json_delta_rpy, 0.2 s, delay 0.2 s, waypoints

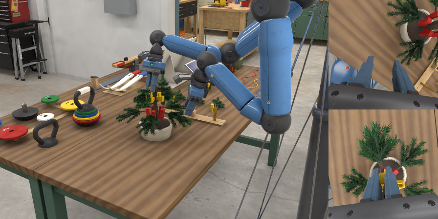R 609 98 247, -2 34 -94, 100 5 -1, 13. L 382 163 223, 37 -7 -93, 49 -84 25, 40. Base. Camera -234 1297 763, 50 -77 -39, -84 -54 -1

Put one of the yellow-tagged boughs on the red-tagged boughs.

{"right": {"position": {"x": 0.0, "y": 0.0, "z": -10.0}, "rotation": {"roll": 0.2, "pitch": -0.6, "yaw": -0.5}, "grip": 0.00}, "left": {"position": {"x": 0.6, "y": -0.7, "z": 0.1}, "rotation": {"roll": 0.2, "pitch": 0.3, "yaw": 0.5}}, "base": {"forward": -0.1, "left": -0.3, "turn_left": 0.0}}
